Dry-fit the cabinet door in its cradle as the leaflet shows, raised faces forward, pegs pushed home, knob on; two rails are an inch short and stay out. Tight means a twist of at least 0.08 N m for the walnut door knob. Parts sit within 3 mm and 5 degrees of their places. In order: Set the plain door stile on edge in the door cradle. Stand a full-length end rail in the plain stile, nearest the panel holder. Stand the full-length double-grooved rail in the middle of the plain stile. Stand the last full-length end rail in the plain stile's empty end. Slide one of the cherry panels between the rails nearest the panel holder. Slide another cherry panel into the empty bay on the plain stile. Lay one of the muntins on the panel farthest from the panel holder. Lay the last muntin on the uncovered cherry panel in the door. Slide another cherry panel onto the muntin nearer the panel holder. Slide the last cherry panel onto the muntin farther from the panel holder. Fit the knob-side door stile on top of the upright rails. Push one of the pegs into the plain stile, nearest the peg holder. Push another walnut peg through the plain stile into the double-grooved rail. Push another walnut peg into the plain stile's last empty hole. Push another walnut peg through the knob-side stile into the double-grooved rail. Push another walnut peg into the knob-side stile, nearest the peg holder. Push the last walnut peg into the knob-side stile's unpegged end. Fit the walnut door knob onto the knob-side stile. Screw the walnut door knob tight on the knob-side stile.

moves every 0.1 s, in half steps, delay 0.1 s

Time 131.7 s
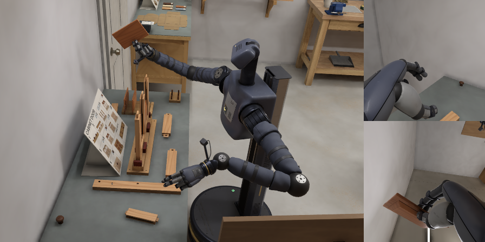C534 R448679692461413469520525405000t515538624i523553625m507554625r490543556l478542551e521755758 L501755520423563509546545577065t515493624i523414625m506414625r490460566l479461559e626749513

R496480468514498518500
R501494494
hold
hold
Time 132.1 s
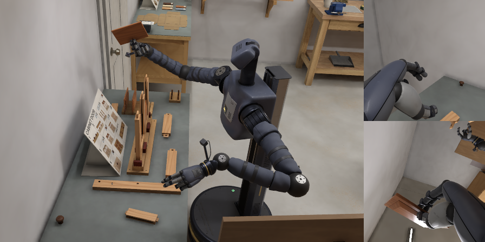C534 R448675685472413460517537408000t515538624i523553625m507554625r490543556l478542551e517753755 L501756519423563509546545577065t515493624i523414625m506414625r490460566l479461559e626749513

hold
R502486466514498518500
R506474435529496539500
R512474422536494546500
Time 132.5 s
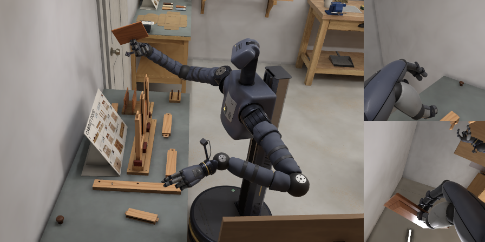C534 R448673680482413453514545412000t515538624i523553625m507554625r490543556l478542551e512749751 L501755520423563509546545577065t515493624i523414625m506414625r490460566l479461559e626749513

R518482421536496548500
R524488422534496548500t502522491i498488495
R529492424534494546500
R529498428536494544500
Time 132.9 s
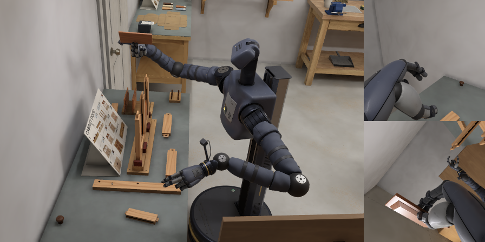C534 R454671662514428432496568427000t515538624i524553625m507554625r490543556l478542551e502739741 L501756519423563509546545577065t515493624i523414625m506414625r490460566l479461559e626749513

R527504430536494544500
R528512436536492546500
R529520440536492544500
R527530446536490544500
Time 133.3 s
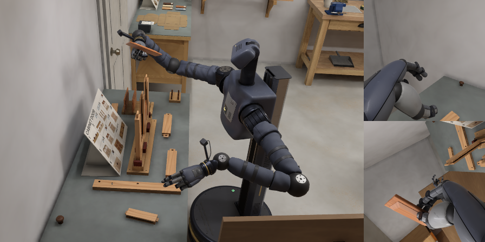C534 R461674647539458418473580446000t515538624i525553625m507554625r490543556l478542551e496729733 L501756519423563509546545577065t515493624i523414625m506414625r490460566l479461559e626749513

R528536450538490544500
R528542452538490542500
R531546456538488542500
R527546458538488542500
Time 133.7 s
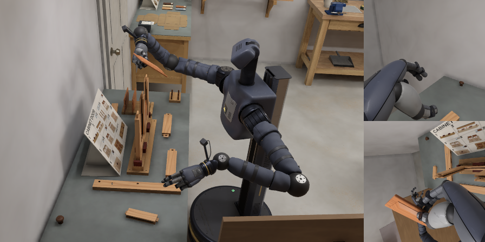C534 R468684635553497415450579466000t515538624i525553625m507554625r490543556l478542551e494722727 L501756519423563509546545577065t515493624i523414625m506414625r490460566l479461559e626749513

R523542461540488541500
R518536465541488541500
R510528470541490541500
R503518475541492539500
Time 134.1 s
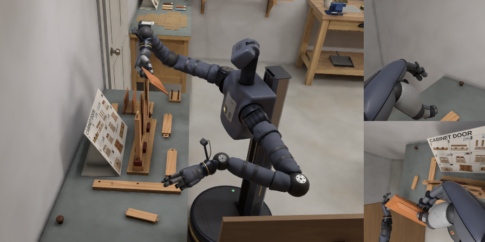C534 R473695628555539426428567482000t515538624i525553625m507554625r490543556l478542551e493712720 L501756519423563509546545577065t515493624i523414625m506414625r490460566l479461559e626749513

R496512482541492539500
R488504487543492539500
R481498492543494537500
R479496495545496537500e519436461
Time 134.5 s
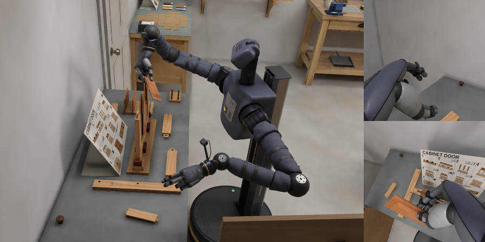C534 R470698625541575448411546496000t515538624i525553625m507554625r490543556l478542551e494700710 L501756520423563509546545577065t515493624i523414625m506414625r490460566l479461559e626749513

R477496495545496539500e526428464
R477494497543494539500e528434464
R479494497543494535500e532440470
R482496498538496531500e527452470
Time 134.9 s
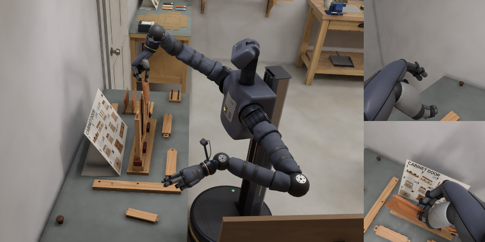C534 R464698625518596479402519503000t515538624i525553625m507554625r490543556l478542551e500685702 L501756519423563509546545577065t515493624i523414625m506414625r490460566l479461559e626749513

R484500498530498527500
R488514498520498518500
R494524499511498511500
R498518500
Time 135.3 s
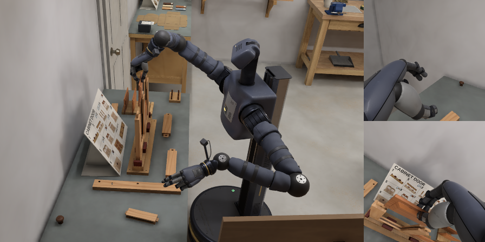C534 R461700625501600499400501503000t515538624i525553625m507554625r490543556l478542551e502682699 L501756519423563509546545577065t515493624i523414625m506414625r490460566l479461559e626749513

hold
hold
R502498500500500500500
R500500500
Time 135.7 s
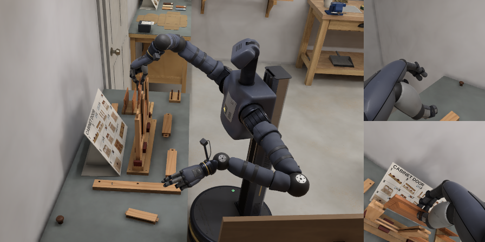C534 R460702626500600500400500502000t515538624i525553625m507554625r490543556l478542551e502683699 L501756519423563509546545577065t515493624i523414625m506414625r490460566l479461559e626749513

hold
R498502502502504498500
R498504502505510491500
R498512500507510489500e510486481
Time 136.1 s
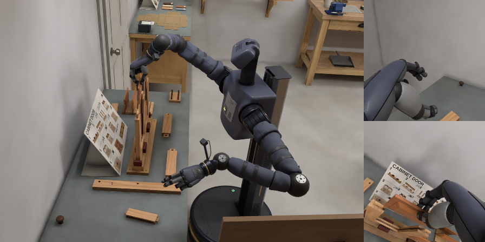C534 R460702626503600501400503506000t515538624i525553625m507554625r490543556l478542551e502682697 L501755520423563509546545577065t515493624i523414625m506414625r490460566l479461559e626749513

R498524500505506493500e507490495
R498526502e501500504
R500522502
R500514502
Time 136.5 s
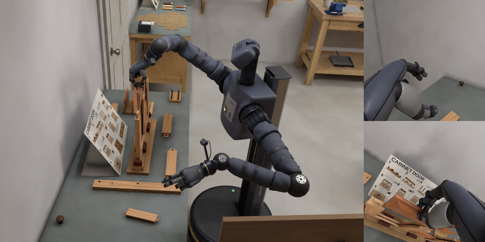C534 R460707626506600504401506509000t515538624i525553625m507554625r490543556l478542551e503682697 L501756519423563509546545577065t515493624i523414625m506414625r490460566l479461559e626749513

R500506500
hold
hold
hold
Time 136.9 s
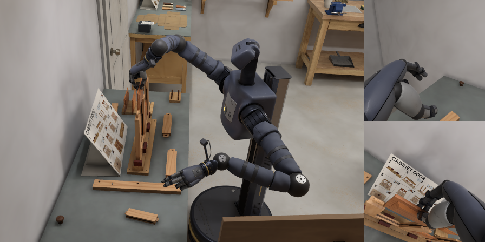C534 R460708626506600504401506509000t515538624i525553625m507554625r490543556l478542551e502682697 L501756519423563509546545577065t515493624i523414625m506414625r490460566l479461559e626749513

hold
R500502500
R502504500
R502506500
R500506500
R500508502t503523491i496489496
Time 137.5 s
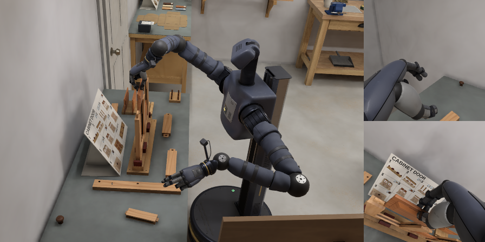C534 R460709626506600504401506509000t515538624i525553625m507554625r490543556l478542551e502682697 L501756519423563509546545577065t515493624i523414625m506414625r490460566l479461559e626749513

R500508502
R500508500
R500508500
R500510502
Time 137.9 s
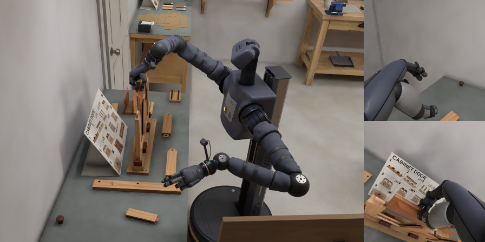C534 R460711626506600504401506509001t515538625i523554626m507554625r490543556l478542551e502683698 L501756519423563509546545577065t515493624i523414625m506414625r490460566l479461559e626749513

R500508502
hold
hold
hold
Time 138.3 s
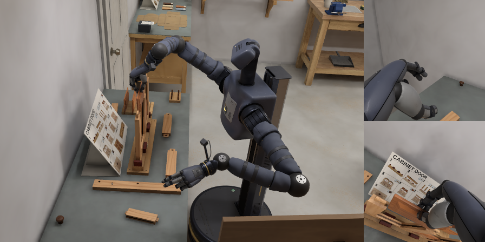C534 R460712626506600504401506509001t516538625i523554626m507554624r490543556l478542551e501684698 L501756519423563509546545577065t515493624i523414625m506414625r490460566l479461559e626749513

R501490504
R501478504
R500476502
R500482500
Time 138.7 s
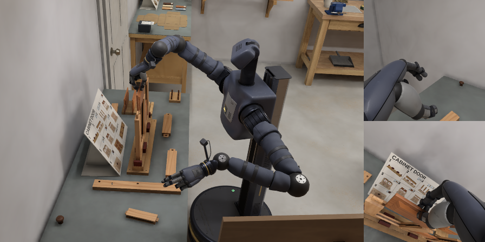C534 R460709626506600504401506509001t516538625i523554626m507554625r490543556l478542551e502682697 L501756520423563509546545577065t515493624i523414625m506414625r490460566l479461559e626749513

hold
hold
R500498500
hold
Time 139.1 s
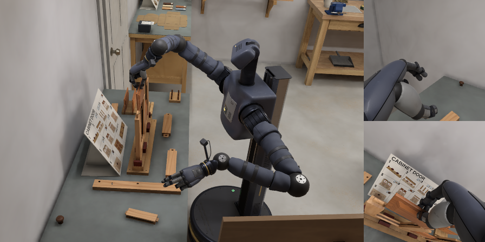C534 R460708626506600504401506509001t516538625i523554626m507554625r490543556l478542551e502682697 L501756519423563509546545577065t515493624i523414625m506414625r490460566l479461559e626749513

hold
hold
Rt502522491m499491496
R500500500498498502500
R502502500495494505500
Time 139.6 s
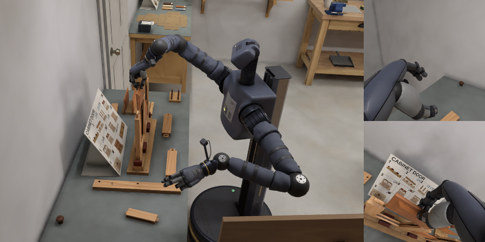C534 R460708626506600504401506509001t515538625i523554626m507554625r490543556l478542551e502682697 L501756519423563509546545577065t515493624i523414625m506414625r490460566l479461559e626749513

R502502502493492505500
R502502504494494503500
R500500502496496502500
R500500500
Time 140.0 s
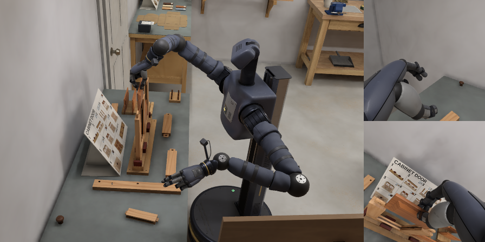C534 R460708626503600499400503504001t515538625i523554626m507554625r490543556l478542551e502683701 L501755520423563509546545577065t515493624i523414625m506414625r490460566l479461559e626749513

hold
hold
hold
hold
hold
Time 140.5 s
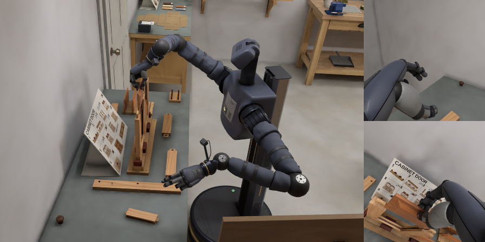C534 R460708626502600499400502503001t515538625i523554626m507554625r490543556l478542551e502683701 L501756519423563509546545577065t515493624i523414625m506414625r490460566l479461559e626749513

R500498500500502500500
R500498502502504502500
R500498502
hold
hold
